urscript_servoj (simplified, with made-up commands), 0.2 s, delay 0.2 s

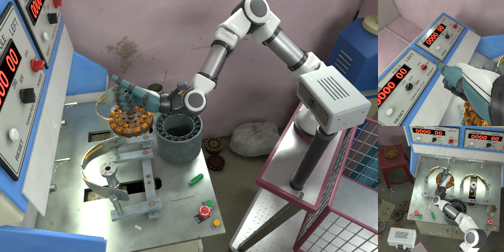R joints -5 52 71 105 10 -62 34, 751 502 385, 18 98 12, 98 -19 9, 0, tips 63 96 79, 23 44 55, 5 44 51, -13 42 48. Camera 283 829 877, 38 -57 -73, -83 -56 0
servoj([-0.0944, 0.9028, 1.2319, 1.8371, 0.1730, -1.0819, 0.5918])
rq_move(255)
set_thumb([0.063, 0.096, 0.079])
set_index([0.023, 0.044, 0.055])
set_middle([0.005, 0.044, 0.051])
set_ring([-0.013, 0.042, 0.048])

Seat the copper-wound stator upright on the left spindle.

servoj([-0.2711, 1.0279, 1.1470, 1.6228, 0.1416, -1.0447, 0.5377])
set_thumb([0.056, 0.099, 0.078])
set_index([0.023, 0.046, 0.056])
set_middle([0.005, 0.048, 0.052])
set_ring([-0.013, 0.045, 0.046])
